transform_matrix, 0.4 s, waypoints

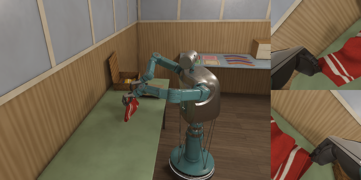R 592 -121 230, 26 -7 -96, 92 -28 26, 0, tips 13 39 124, 22 48 125, 4 50 125. L 662 115 230, 26 -8 -96, -92 27 -27, 0, tips 15 -35 125, 22 -49 125, 4 -46 124. Base. Camera 671 1556 1040, -6 -90 -43, -100 8 -3
right matrix: 0.288 0.923 0.255 0.592 0.958 -0.279 -0.072 -0.121 0.005 0.265 -0.964 0.230; gripper: 0.000; thumb: 0.013 0.039 0.124; index: 0.022 0.048 0.125; middle: 0.004 0.050 0.125
left matrix: -0.285 -0.923 0.258 0.662 -0.959 0.274 -0.077 0.115 0.000 -0.269 -0.963 0.230; gripper: 0.000; thumb: 0.015 -0.035 0.125; index: 0.022 -0.049 0.125; middle: 0.004 -0.046 0.124
base: 0.000 0.000 0.000

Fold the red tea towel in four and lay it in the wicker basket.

right matrix: 0.291 0.910 0.294 0.592 0.957 -0.278 -0.086 -0.124 0.003 0.307 -0.952 0.262; thumb: 0.021 0.077 0.103; index: 0.018 0.024 0.111; middle: 0.005 0.037 0.118
left matrix: -0.291 -0.910 0.296 0.664 -0.957 0.276 -0.090 0.116 0.000 -0.309 -0.951 0.261; thumb: 0.020 -0.076 0.104; index: 0.018 -0.022 0.111; middle: 0.005 -0.036 0.118
